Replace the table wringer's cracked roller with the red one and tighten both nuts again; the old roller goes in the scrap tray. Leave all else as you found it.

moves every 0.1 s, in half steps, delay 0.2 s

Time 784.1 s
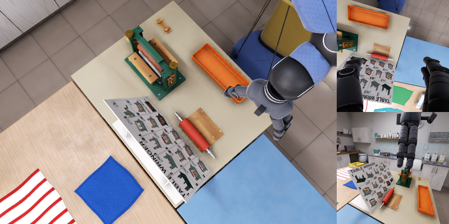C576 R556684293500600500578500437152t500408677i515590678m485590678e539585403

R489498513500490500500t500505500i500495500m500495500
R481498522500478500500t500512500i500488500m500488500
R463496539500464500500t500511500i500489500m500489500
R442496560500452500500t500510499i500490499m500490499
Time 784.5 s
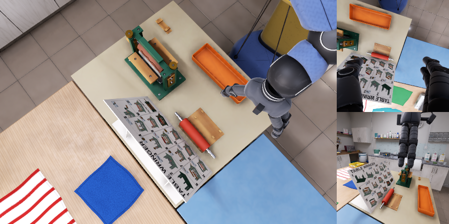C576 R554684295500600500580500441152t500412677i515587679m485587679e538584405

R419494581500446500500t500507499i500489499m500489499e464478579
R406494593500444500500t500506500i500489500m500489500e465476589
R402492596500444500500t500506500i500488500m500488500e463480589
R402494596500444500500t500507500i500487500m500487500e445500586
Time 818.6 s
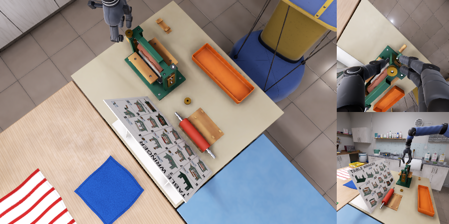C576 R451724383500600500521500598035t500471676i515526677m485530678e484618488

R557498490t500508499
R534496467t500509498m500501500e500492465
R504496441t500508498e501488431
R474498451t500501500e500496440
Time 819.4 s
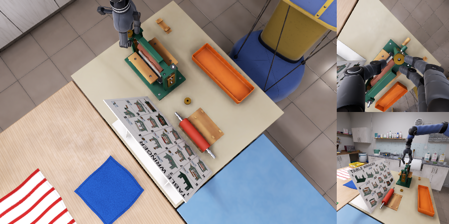C576 R457724378500600501521499598039t500472676i515538680m485528678e485616481

R507498562i500499500m500487498e498512567
R537494542i500502501
R549494505m500499500
R557496488
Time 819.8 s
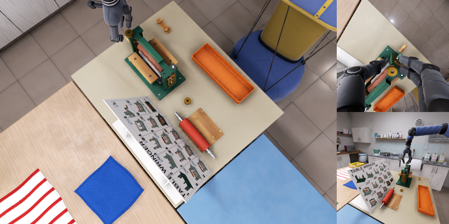C576 R451724385500600500521500598034t500471677i515526677m485529678e484617488

R559498490t500507498
R534496467t500509498
R502496441t500507498m500501500
R472498452t500501500
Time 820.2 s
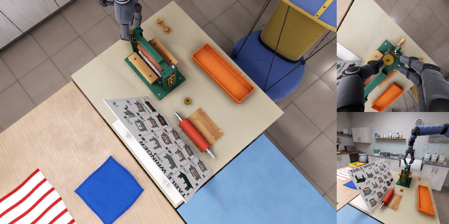C576 R460724385499600500521500598040t500464678i515528678m485527678e485617490

R454500486e497502476
R442498508t500498501i500490498e497504497
R450498514i500487497
R491500519m500491498
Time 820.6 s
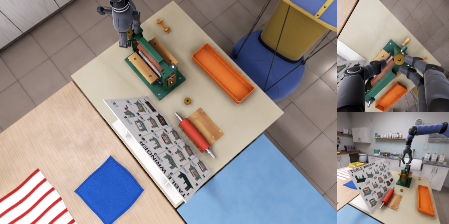C576 R457724378500600501521499598039t500472676i515538680m485528678e485616481

R535502521i500499500m500487498
R540498516m500489498
R521496509i500502501
Rm500500501
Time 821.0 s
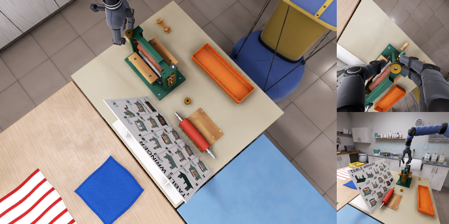C576 R454725381500600500521500598035t500471677i515526677m485530678e484617484

Rm500503501
hold
hold
hold
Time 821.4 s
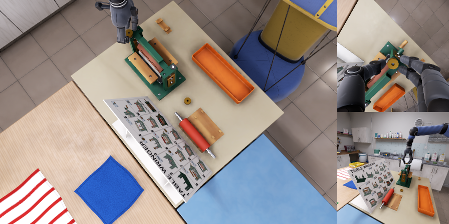C576 R456724382500600500521500598034t500471677i515528678m485526678e484617486

R505496503
hold
R502496501
hold
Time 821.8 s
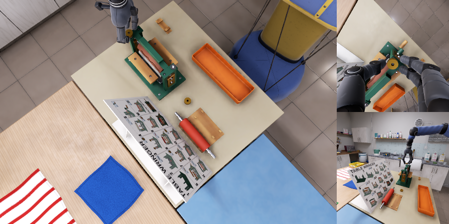C576 R456724382500600500521500598035t500471677i515528678m485528678e484617486

hold
R504498501
R504500501
hold
hold
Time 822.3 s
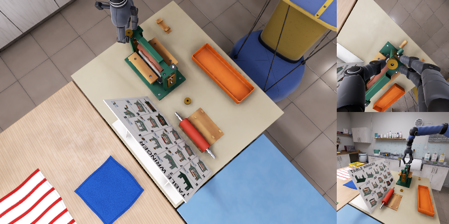C576 R456725382500600500521500598035t500471677i515528678m485528678e484617486

hold
Rt500505500i500495500m500495500
hold
Rt500505500i500495500m500495500
Rt500501500i500495500m500495500
Rt500500499i500495500m500495500
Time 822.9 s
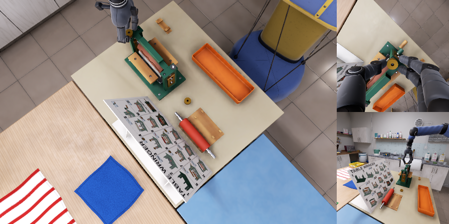C576 R456725382500600500521500598030t500473677i515526678m485526678e484617486

Ri500495500m500495500
Ri500495500m500495500
Ri500495500m500495500
Ri500499499m500498499
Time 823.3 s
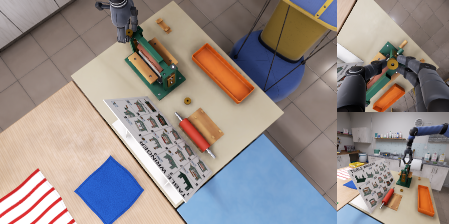C576 R456725382500600500521500598023t500474677i515520678m485520678e484617486

Rt500508498i500496498m500496498
Rt500513496i500492497m500492497
Rt500514495i500491496m500491496
Ri500490496m500490496
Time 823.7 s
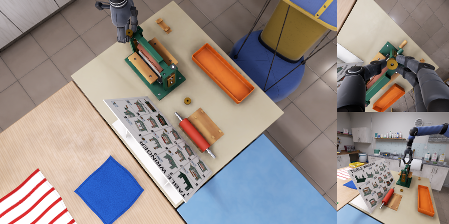C576 R456725382500600500521500598021t500474676i515517678m485517678e484617486

R502494501t500512496m500489496
R502492501i500491497
R504490499
R504492499
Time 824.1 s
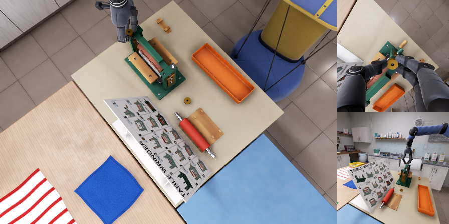C576 R456725382500600500521500598018t500476676i515516677m485517678e484617486

hold
hold
R502474501
R498456499
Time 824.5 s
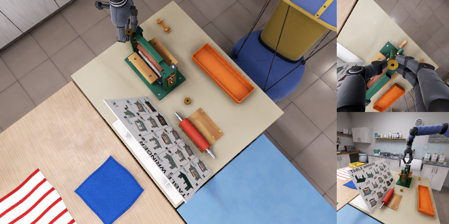C576 R456724382500600500521500598018t500476676i515516677m485517678e484617486

R476460488500494500500e509484479
R446484478500486500500e504490455
R418516467500480500500e496506435
R406546462500476500500
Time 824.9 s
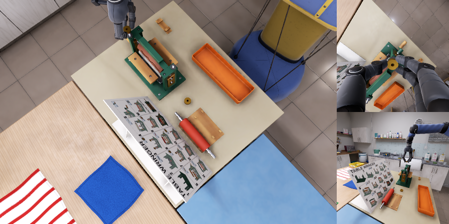C576 R454718382500600500519500598018t500476676i515516677m485517678e486614485

R427584471501474502500
R458610483499474502500
R485624498499474502500
R499628502499474502500
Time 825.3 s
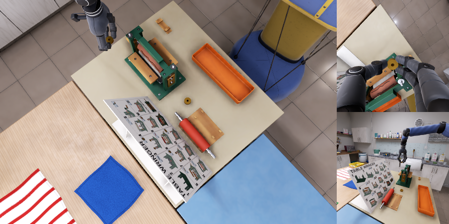C576 R437728374501600501503499600018t500476676i515516677m485517678e484618471

R505624503497472503500e466584497
R506616500496474501500e462602506
R505592503498478501500e467596509
R503566503499484502500e477578507
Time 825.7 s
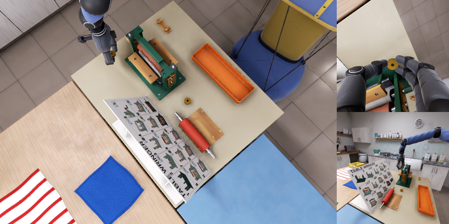C576 R434751374501600501486499599018t500476676i515516677m485517678e478632468

R504536501e485554504
R504520501e490538503
R504506499e495522497
R504502501
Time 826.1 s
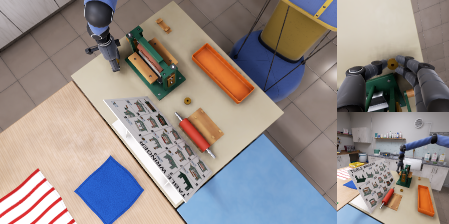C576 R434770374500600500472500596018t500476676i515516677m485517678e473647469

hold
hold
Rt500509497i500493498m500492497
Rt500503499i500498499m500497499
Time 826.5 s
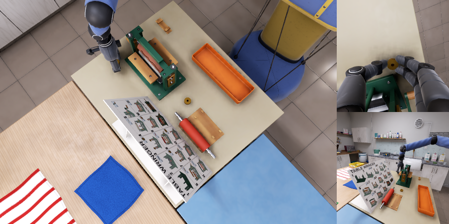C576 R434771374500600500472500596018t500476676i515516677m485517678e473649470

Rt500499500i500501500m500501500
Rt500498500i500502500m500502500
Rt500497500i500503500m500504500
Rt500496500i500504500m500505500
Rt500493500i500511500m500511500
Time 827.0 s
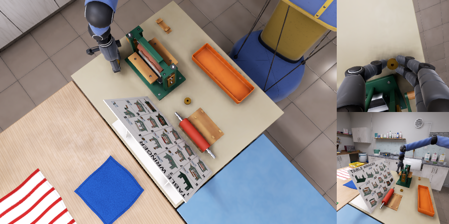C576 R434771374500600500472500596021t500474676i515517678m485518678e473649470

Rt500492501i500513501m500512501
Rt500493501i500512501m500511501
Rt500495501i500509501
Rt500499500i500501500m500501500
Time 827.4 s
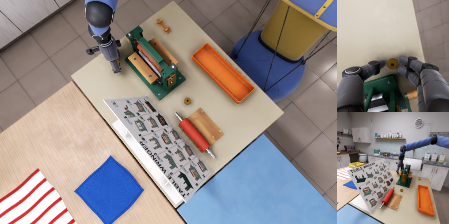C576 R434771374500600500472500596036t500468676i515526677m485527677e473649470

Rt500507499i500493499m500494499
Rt500513497i500489498m500489498
Rt500514496i500488497m500489497
R502496501t500511497i500492498m500492498
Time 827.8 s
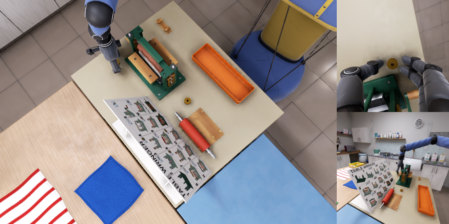C576 R434771374500600500472500596044t500464676i515531678m485531678e473649470

R502486501500498500500t500495503i500506502m500506502
R502472499t500491504i500509503m500509503
R504454499500500500500t500491503i500509502m500509502
R504438499500502500500t500497501i500503501m500503501
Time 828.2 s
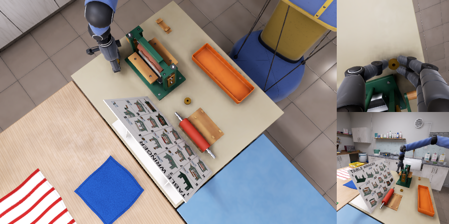C576 R434771374500600500471500596023t500476674i515521676m485522676e473649470

R502416499500512500500
R502394499500526500500t500501500m500499500
R502372501502542499500e514452498
R506358500502552499500e517446493
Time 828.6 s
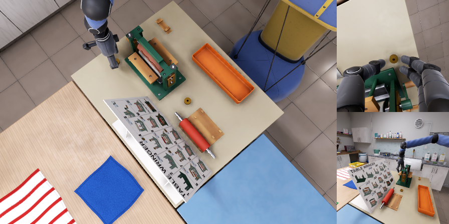C576 R434759374500600499474501597038t500469677i515529678m485530678e474644472

R523354493502556499500e519446493
R547366489502558499500e526432490
R586394482502558499500e539410489
R622424476502558499500e549396488
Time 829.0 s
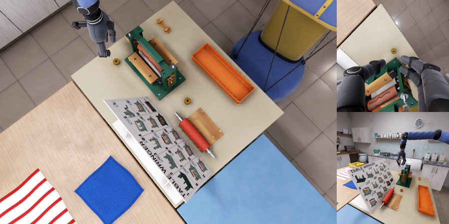C576 R436731374500600499509501600037t500470677i515529679m485529678e477633474

R639448476502558499500e541418491
R637460476502556499500e523456493
R616492478501554498500e504494491
R593524482499550498500e492516488
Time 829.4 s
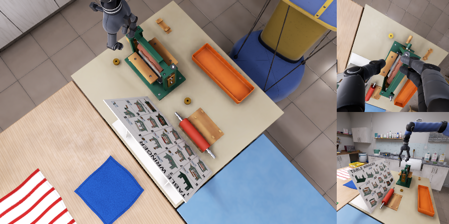C576 R454715370499600500544501590037t500470677i515529679m485529678e486613474

R555538489499534498500
R526536497499516498500
R508522500
R504506501
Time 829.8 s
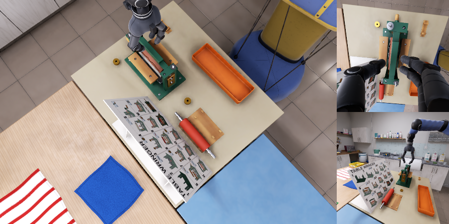C576 R477716366498600500575501566037t500470677i515529679m485529678e486613473

R504496501499500498500
R504496501
R502500499
R502514499
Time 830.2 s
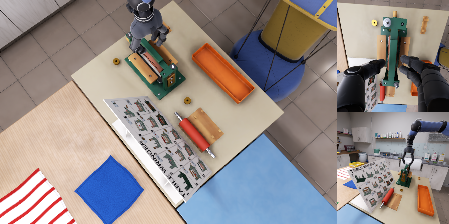C576 R477719366499600500577500564037t500470677i515529679m485529678e485615473

R504530499
R504538499
R502536499
R502522501
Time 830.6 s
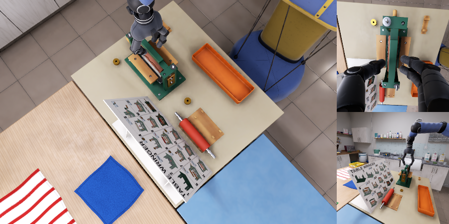C576 R478723365500600500577500564037t500470677i515529679m485529678e484617472

hold
hold
hold
hold
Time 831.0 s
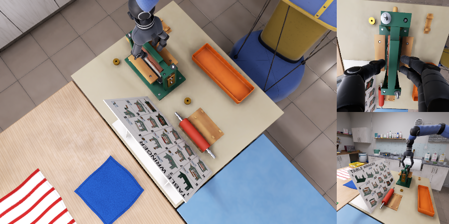C576 R477728366500600500577500564037t500470677i515529679m485529678e483620472

hold
hold
R504498499
hold
R504496499
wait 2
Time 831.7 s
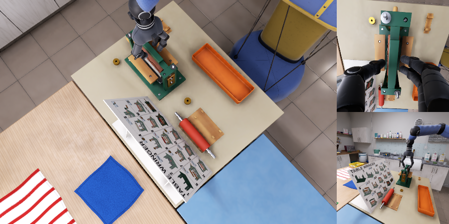C576 R477728365500600500577500564037t500470677i515529679m485529678e483620472

Rt500506500i500494500m500494500
hold
Rt500506500i500494500m500494500
Rt500506500i500494500m500494500
Rt500506500i500494500m500494500
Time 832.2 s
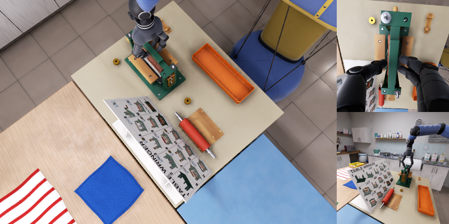C576 R478728365500600500577500564027t500475677i515524679m485524678e483619472

Rt500506500i500494500m500494500
Rt500505498i500496498m500496498
Rt500515493i500488495m500488495
Rt500525487i500480491m500481491
Rt500528486i500477490m500478491
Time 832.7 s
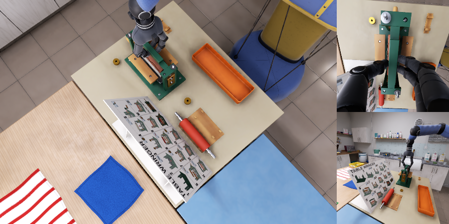C576 R478728365500600500577500564018t500479678i515520679m485520679e483619472

Rt500528486m500478491
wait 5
R504492501
hold
hold
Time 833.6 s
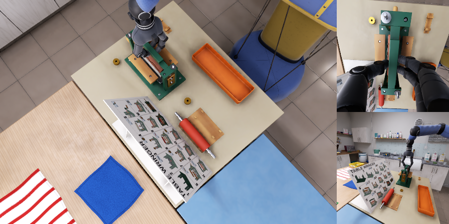C576 R477728365500600500577500564015t500481676i515519678m485519678e483620472

R502486501e503494497
R502476499
R504466499
R504458501
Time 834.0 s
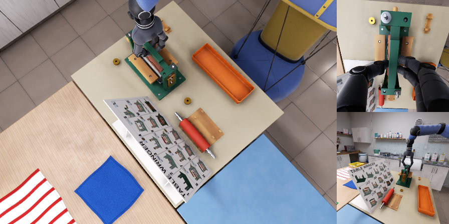C576 R477727365500600500577500564015t500481676i515519678m485519678e483619472

R502456501
R502458501
R504460499e509482495
R501460498e517468493
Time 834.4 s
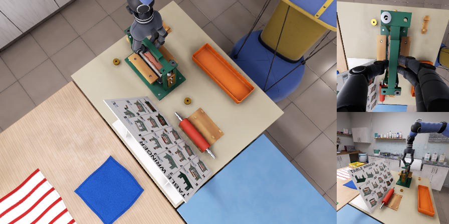C576 R477720365500600500577500564015t500481676i515519678m485519678e485616473

R488456495e523458487
R470458488e519468480
R438478478e509492464
R406504468e492524448
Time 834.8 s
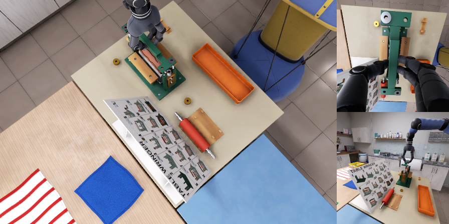C576 R475713365500600500577500564015t500481676i515519678m485519678e488609472

R383522460
R374530457
R373538455
R382550458
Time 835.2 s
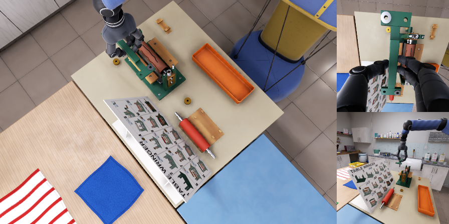C576 R458714358501600500577499564015t500481676i515519678m485519678e488611462

R413580471e485562425
R448614484e476574453
R480634495e471578477
R498636501e468584490
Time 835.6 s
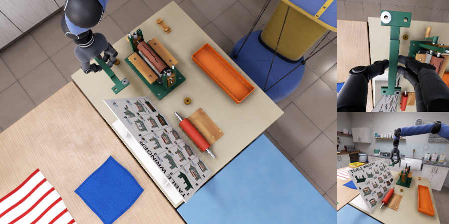C576 R432730350502600501577498564015t500481676i515519678m485519678e487621445

R505624503e465596500
R505606503e465602502
R504580501e477578498
R504556501e490546493
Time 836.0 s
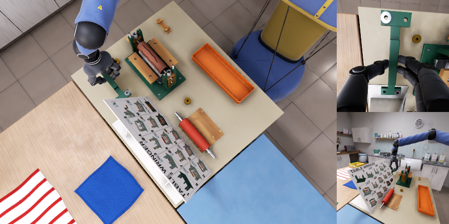C576 R430758349501600501577499564015t500481676i515519678m485519678e481637442

R506530500
R506516500
hold
R502498501
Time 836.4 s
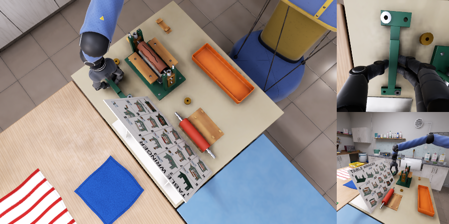C576 R430770349500600500577500564015t500481676i515519678m485519678e477647443

hold
hold
R502496499t500521491i500482493m500483494
Rt500507497i500494498m500494498
Rt500499500i500501500m500501500
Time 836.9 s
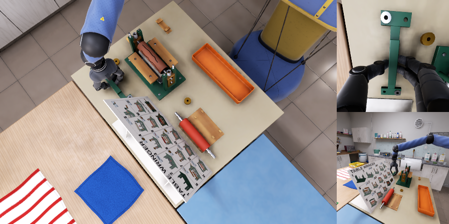C576 R430771349500600500577500564015t500481676i515519678m485519678e477648443

Rt500498500i500502500m500502500
Rt500497500i500503500m500503500
R504498501t500497500i500504500m500504500
Rt500491500i500508500m500507500
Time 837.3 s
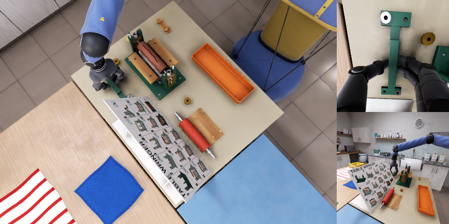C576 R430771349500600500577500564020t500479677i515521678m485521678e477648443

Rt500491500i500508500
Rt500492500i500507500m500506500
Rt500497500
R502494501t500500501m500503500
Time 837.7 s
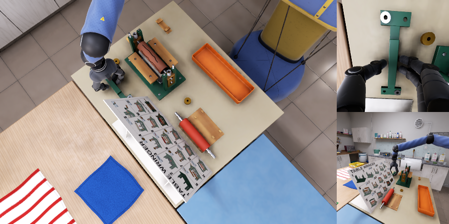C576 R430771349500600500577500564033t500471676i515527678m485527678e477648443

R502480501t500503499i500498499m500498499
R502462501t500509497i500492498m500492498
R504434501t500514495i500488497m500487497
R504412499t500501500i500500501m500500501
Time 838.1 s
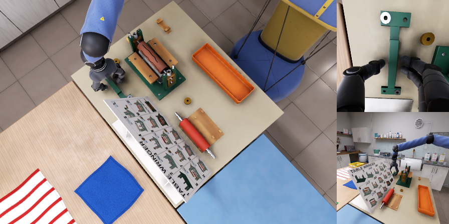C576 R430770349500600500577500564038t500469677i515530678m485530678e477648443

R502398499t500493503i500505502m500506502
R502402499i500506502
R502424499e515466485
R502450499m500501500
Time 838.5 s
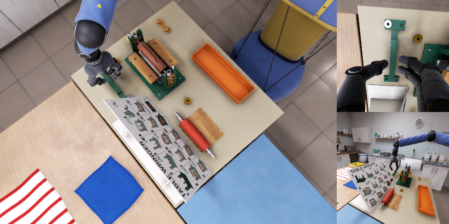C576 R430754349500600499577501564028t500474675i515526678m485525677e479640445

R504474501
hold
hold
R502498501
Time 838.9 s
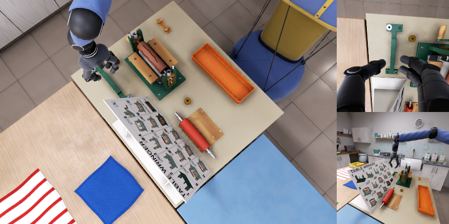C576 R430743349500600500577500564035t500470677i515528678m485528678e481634445

hold
hold
hold
R502498501
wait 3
